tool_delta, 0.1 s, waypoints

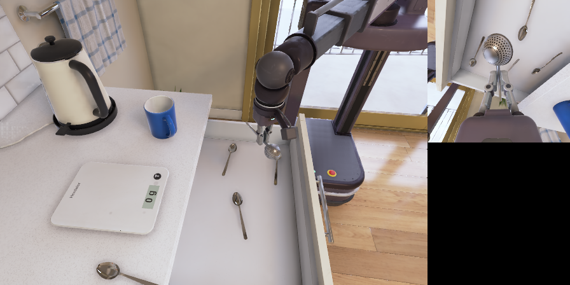R 121 463 468, 1 100 0, -93 0 -38, 4. Camera 1415, -1 71 70, 100 1 0

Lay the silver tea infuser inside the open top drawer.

R500500535500500500496
